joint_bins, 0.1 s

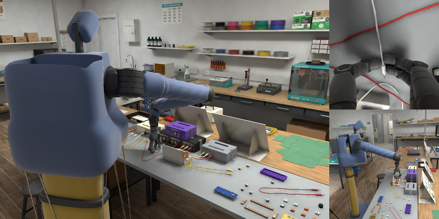R joints 72 40 -102 104 -71 -19 166, 655 -203 2, 0 0 -100, 97 -25 0, 4, tips 0 -17 158, 15 6 160, -15 15 160. Torso joints 904. Base. Camera -1071 -642 890, 93 19 -30, 20 -98 -1

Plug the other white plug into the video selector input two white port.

128 128 128 129 127 128 129 0 128 128 128 128 128 128 128 128 128 128 128 128 128
